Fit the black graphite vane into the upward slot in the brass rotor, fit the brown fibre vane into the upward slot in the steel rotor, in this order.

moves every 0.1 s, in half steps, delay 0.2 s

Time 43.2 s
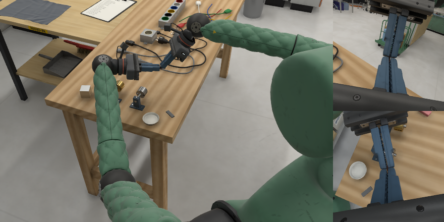C544 R492697513438578492487500599002e641658464 L489698512598514514514500401002e460715382

hold
R499496496 L494494494
R499502489500504500500 L477490488
R498506482500510500500 L457486479
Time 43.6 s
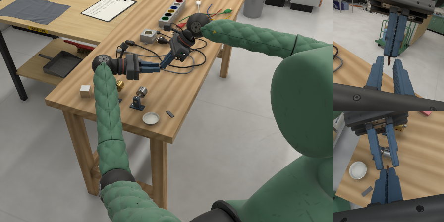C544 R492697512438578492486500599002e641658464 L489698512598514514514500401018e460715382

R491506482500520500500 L440480467
R486504487500530500500 L430476453
R480502489498534499500e484494505 L426472443
R478500490498536499500 L430472438
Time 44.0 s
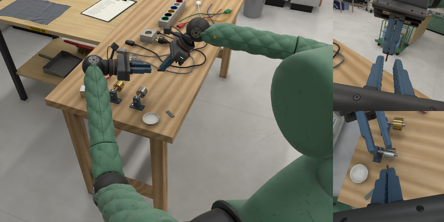C544 R490699510438578501501500600002e643658464 L477694506598514514514500401018e453716378

R478500490500538500500 L430468434
R480502489501538498500 L432470434
R480502489501538498500 L432470432e450498466
R480502489498536499500 L435468431e429490455
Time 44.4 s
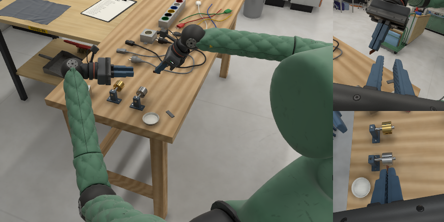C544 R486700508440579515526501597002e641656465 L463689494598515514514500401018e446718371

R480504491498536499500 L435470429e433490454
R480502489501538498500 L435470429e445492456
R480502489501538498500 L438470428e433486450
R482502492500538500500 L440468429e435484448
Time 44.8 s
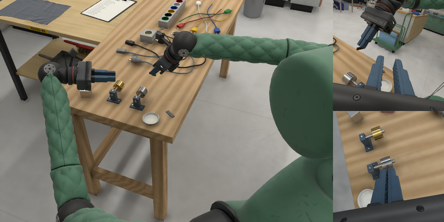C544 R482701507447579530551502586002e636657465 L449683479598515514514500401018e433719360

R482504490498538499500 L443470432
R482504490498538499500 L451472439
R484502492501538498500 L461476448e461484466
R486502491501538498500 L470480458e455476466
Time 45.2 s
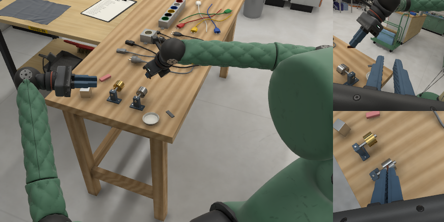C544 R477702505458580543574502567002e628660466 L435677464598514514514500401018e420718347

R484504490500538500500 L479484469e469480479
R486504491500538500500 L489492482
R486504491498538499500 L498494493
R486506491499536497500 L503496497
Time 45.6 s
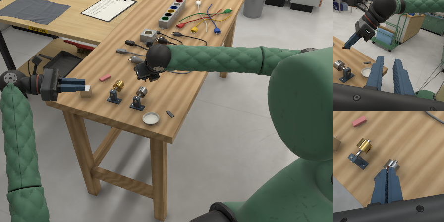C544 R473703503473580553590502543002e616662466 L429674456598514514514501401018e411715338

R487506489499536497500
R487506489500538500500 L503498499
R487506489500538500500 L503496499
R487508489501538498500e428506488
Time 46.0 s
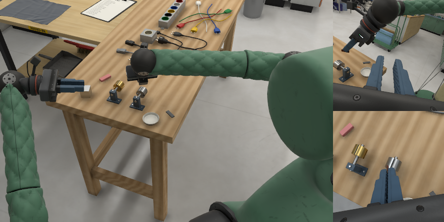C544 R470705501489581558599501517002e604665465 L428674456598514514514500401018e411715337

R486508491499538497500e428480494
R486510491498538499500e429460499
R490510492500534500500e437462498 L503496499
R494510494500530500500e442470495
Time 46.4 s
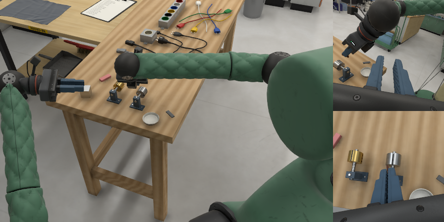C544 R466708500507581558599500488002e591664464 L428674456598514514514500401018e411715337

R497510497498526499500e449476493
R498510499498520499500e457496490
R499510504500512500500e470506490
R501514504e480512491
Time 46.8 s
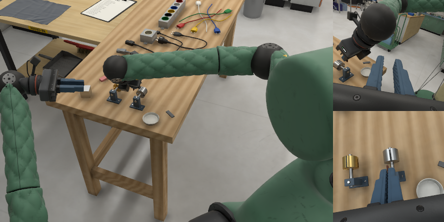C544 R464711499520581555594500466002e581656464 L428674456598514514514500401018e411715337

R503506503
hold
hold
hold
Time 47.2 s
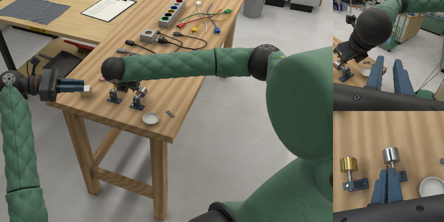C544 R464714500522581554593500463002e579657463 L428674456598514514514500401018e411715337

hold
hold
R506498500 L508496501
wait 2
R503496499 L503496499
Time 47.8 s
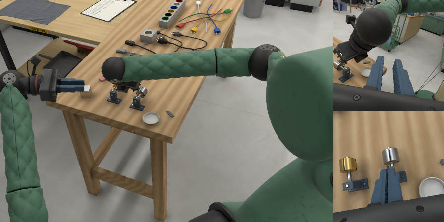C544 R464714500522581554593500463002e579657463 L429674456598514514514500401018e411715337

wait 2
R509500511
R518504527
R523508537499502502500
R521512537
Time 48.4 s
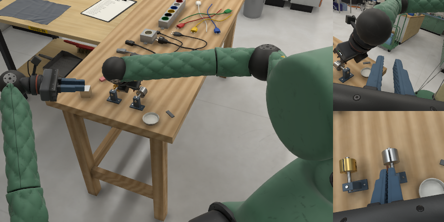C544 R465714501522581554593500463002e580657463 L429674456598514514514500401018e411715338

R516514527
R513514519
R509510511
R505506504
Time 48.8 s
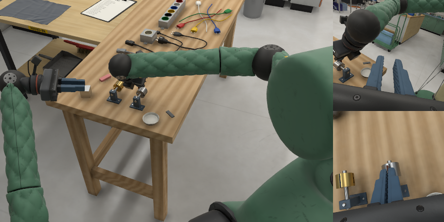C544 R469718509522582553593500462002e583658464 L429674456598514514514500401018e411715338

R503502499
hold
hold
hold
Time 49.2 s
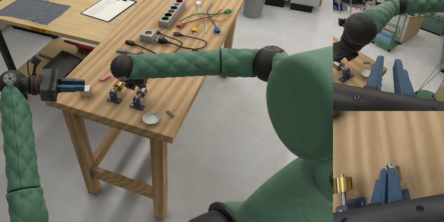C544 R470719510522582554593500462002e583658464 L429674456598514514514500401018e411715338

R503498499
R503500499
R503500499
R503500499
R503500499
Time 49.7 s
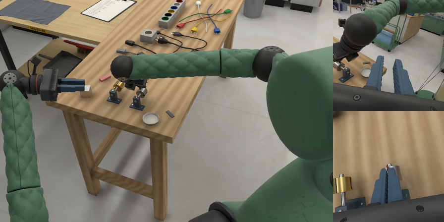C544 R470720510522582554593500462002e583659464 L429674456598514514514500401018e411715338

R503502497
hold
R503500499
R503502499
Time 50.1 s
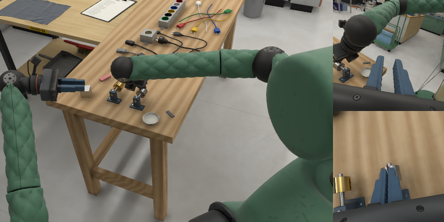C544 R470721510522582554593500462002e583659464 L429674456598514514514500401018e411715338

R503496499
hold
hold
hold
hold
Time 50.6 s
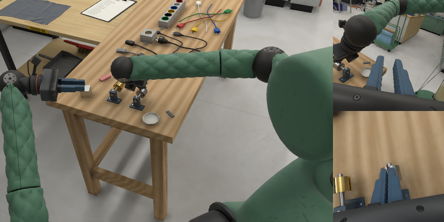C544 R470721510522582553593500462002e583659463 L429674456598514514514500401018e411715338

hold
hold
R503498499
R503500499
hold
R505500498
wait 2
R504498499
R505496498
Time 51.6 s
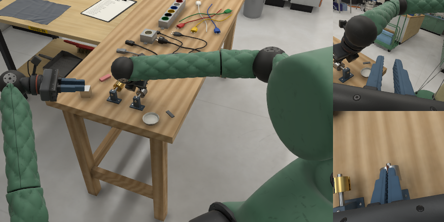C544 R470721510522582554593500462002e583659464 L429674456598514514514500401018e411715338

hold
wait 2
R503498497
hold
R503500499
